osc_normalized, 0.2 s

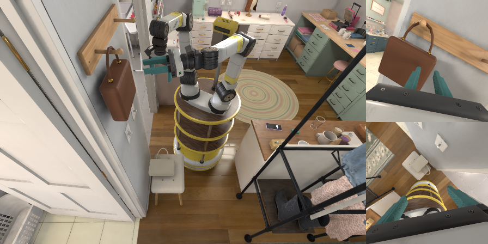R 428 -161 1308, 3 -1 -100, 0 -100 1, 110. L 653 -57 1525, 64 -76 -9, -73 -64 25, 36. Camera 1125 383 1935, -57 -31 -76, -52 86 4

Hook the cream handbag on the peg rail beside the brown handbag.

[-0.266, -0.029, -0.055, -0.002, -0.027, 0.000, -1.00, -0.090, -0.048, -0.344, 0.269, -0.037, -0.063, 0.35]
